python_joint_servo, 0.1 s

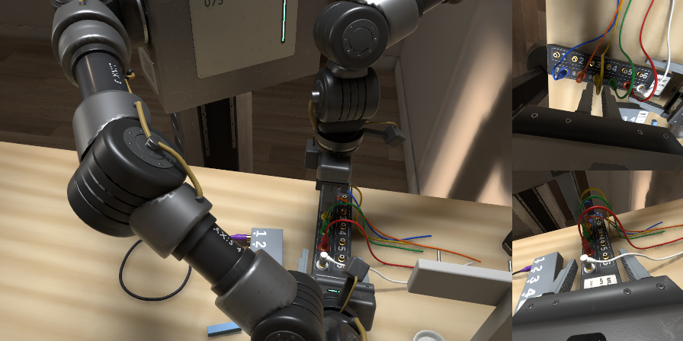R joints 89 9 -130 56 -12 88 -137, 514 -40 31, -73 57 -37, 61 79 0, 77. L joints 113 0 -109 109 -65 16 71, 429 3 77, 0 0 -100, 79 -61 0, 17. Torso joints 599. Base. Camera 798 -320 586, -65 33 -68, 46 89 0
right.servo_j([1.552, 0.164, -2.263, 0.984, -0.212, 1.531, -2.390])
right.gripper.move(0.077)
left.servo_j([1.980, -0.008, -1.895, 1.897, -1.132, 0.285, 1.243])
left.gripper.move(0.017)
torso.move(0.599)
base.move(0.000, 0.000, 0.000)

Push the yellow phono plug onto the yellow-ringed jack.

right.servo_j([1.620, 0.129, -2.396, 0.898, -0.187, 1.545, -2.413])
left.servo_j([2.079, 0.011, -1.836, 1.904, -1.157, 0.399, 1.249])
